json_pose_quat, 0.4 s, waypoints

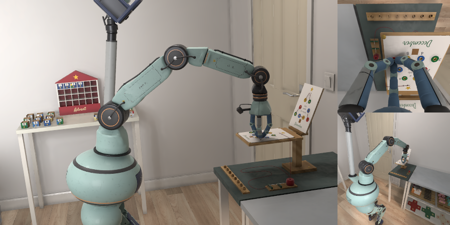R 594 -88 1003, 0 0 -100, 35 94 0, 3, tips 0 -8 147, 10 5 147, -8 5 147. Base. Camera 228 -1695 1517, -1 97 -24, 100 -1 -7
{"arm": {"position": [0.594, -0.088, 1.003], "rotation": [0.002, -0.180, -0.984, 0.000], "gripper": 0.003, "thumb": [0.000, -0.008, 0.147], "index": [0.010, 0.005, 0.147], "middle": [-0.008, 0.005, 0.147]}, "base": [0.000, 0.000, 0.000]}

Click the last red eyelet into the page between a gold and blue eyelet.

{"arm": {"position": [0.595, -0.090, 0.989], "gripper": 0.000, "thumb": [0.000, -0.001, 0.143], "index": [0.001, 0.000, 0.142], "middle": [0.000, 0.000, 0.142]}}
